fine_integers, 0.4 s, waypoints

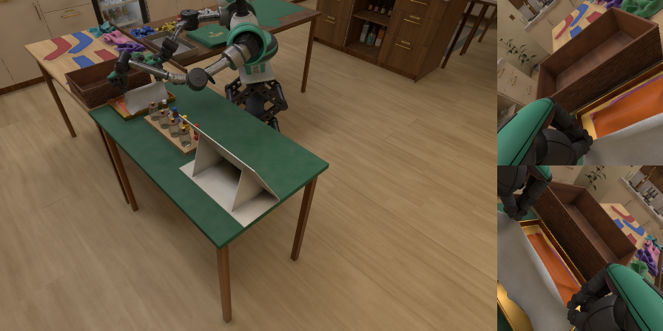R 513 132 948, -1 1 -100, 86 -51 -1, 0, tips 19 37 122, 25 47 125, 5 34 118, -10 43 56, -22 42 51. L 671 245 952, 0 0 -100, -70 72 1, 0, tips 16 -44 123, 24 -47 125, 6 -42 123, -10 -43 56, -22 -42 51. Base. Camera 215 1719 1792, -9 -72 -69, -99 11 2
51281,13217,94823,-27177,-15504,114,0,1867,3724,12248,2463,4740,12481,459,3431,11785,-994,4278,5573,-2188,4208,5087,67115,24498,95156,11791,-29107,-83,0,1611,-4400,12281,2399,-4711,12468,557,-4162,12295,-996,-4269,5613,-2188,-4208,5080,0,0,0

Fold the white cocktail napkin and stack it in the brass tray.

53331,10283,92595,-27547,-14843,127,0,1905,6382,10973,1745,3136,11622,397,3166,11531,-1044,4225,5645,-2142,4186,5125,69203,21617,92921,11816,-29113,-23,0,1942,-7235,10718,1813,-3158,11620,372,-3103,11543,-1007,-4290,5600,-2153,-4209,5070,1,1,0
